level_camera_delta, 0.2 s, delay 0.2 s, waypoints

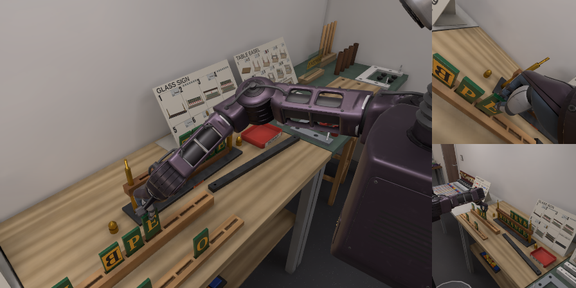R -187 601 533, 0 100 0, -74 0 68, 3, tips 13 29 105, 20 44 106, 6 45 105, -9 36 47, -18 35 43. Base. Camera 729, -1 58 82, 100 1 0

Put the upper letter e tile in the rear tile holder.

R500504502500508500497t502514496i499495498m500495497r500500500l501499501 B500500500
